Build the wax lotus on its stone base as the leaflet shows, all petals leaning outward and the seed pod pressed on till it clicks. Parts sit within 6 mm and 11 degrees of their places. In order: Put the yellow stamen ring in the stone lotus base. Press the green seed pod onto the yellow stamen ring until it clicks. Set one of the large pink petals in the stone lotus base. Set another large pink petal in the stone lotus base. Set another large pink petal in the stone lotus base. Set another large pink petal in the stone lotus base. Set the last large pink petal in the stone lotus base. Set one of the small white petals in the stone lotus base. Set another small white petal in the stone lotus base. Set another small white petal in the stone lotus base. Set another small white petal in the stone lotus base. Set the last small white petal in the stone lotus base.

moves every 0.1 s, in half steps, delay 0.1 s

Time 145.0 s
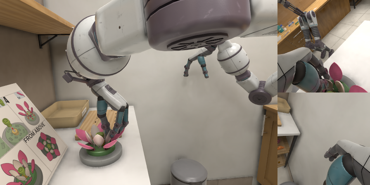C512 R586532521500600500434500575119t521486652i530630654m506630655e682561506 L473565391486599505403486518000t522450653i534433654m509433654e514484309

Lt501494498i499504499m500503498
Lt500499500i500501500m500501500
Lt500501500i500499500m500499500
Lt500501500
Lt500501500i500499500m500499500
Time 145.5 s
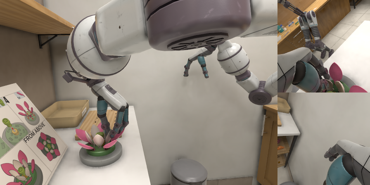C512 R586532521500600500434500575119t521486652i530630654m506630655e682561506 L473565391486599505403486518000t522452653i535431655m509431654e514484309

Lt500501500i500499500m500499500
Lt500505500i500495500m500495500
Lt500508500i499494500m500493500
Lt500506500
Li499498500m500498500
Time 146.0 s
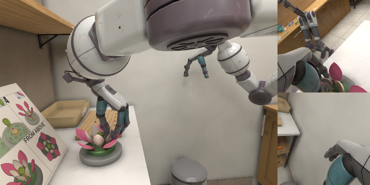C512 R586532521500600500434500575119t521486652i530630654m506630655e682561506 L473565391486599505403486518011t522457653i534426655m509426654e514484309

hold
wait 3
L508476499t500504500i500497500m500497500e502486494
L516448499t500507500i500493500m500493500
L514422508t500510500i500490500m500490500
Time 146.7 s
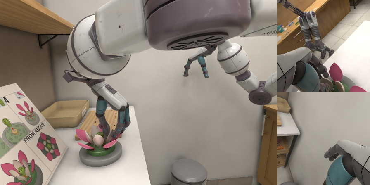C512 R586532521500600500434500575119t521486652i530630654m506630655e683561506 L474561391486599505403486518016t522460653i533424655m509424654e515482308

L510414520t500511500i500489500m500489500
L510422550m500493500
L517444577
L522466588e478486563
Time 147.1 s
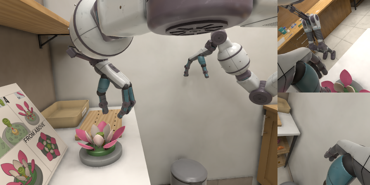C512 R586532521499600500434499575119t521486652i530630654m506630655e683561506 L476546396486599505403485517038t522471653i533413655m509413654e514480309

L521478585
L516484569
L513490549
L507496525
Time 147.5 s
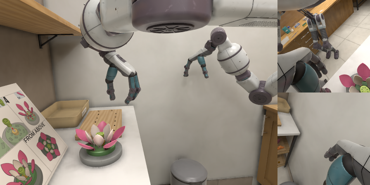C512 R586532521500600500434500575119t521486652i530630654m506630655e683561506 L481540414486599504403486518040t521472653i533412655m509412654e510478323

hold
hold
hold
hold
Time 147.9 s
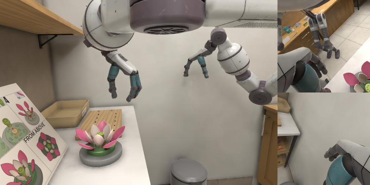C512 R586532521500600500434500575119t521486652i530630654m506630655e683561506 L481539417486599505403486518040t521472653i533412655m509412654e510478325

hold
hold
L500500500
hold
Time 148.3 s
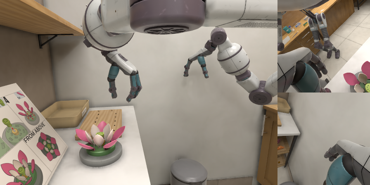C512 R586532521500600500434500575119t521486652i530630654m506630655e683561506 L481539417486599505403486518040t521472653i533412655m509412654e510478325

hold
hold
hold
hold
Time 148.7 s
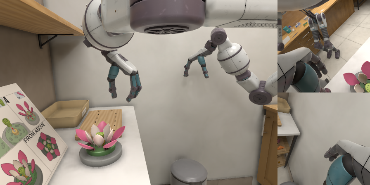C512 R586532521500600500434500575119t521486652i530630654m506630655e683561506 L481539417486599505403486518040t521472653i533412655m509412654e510478325

done
